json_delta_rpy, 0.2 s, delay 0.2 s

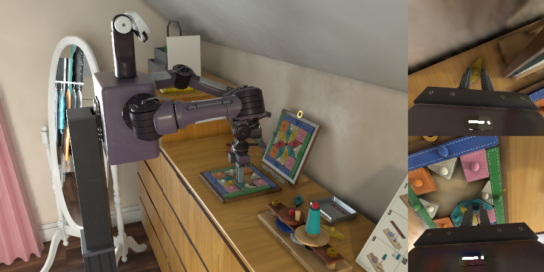R 470 -44 1078, -1 0 -100, -15 -99 0, 13. L 720 199 1081, 38 -20 -90, -47 -88 0, 22. Base. Camera -130 -1228 1759, 33 88 -35, 93 -36 -2

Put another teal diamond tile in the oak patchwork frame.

{"right": {"grip": 0.00}}
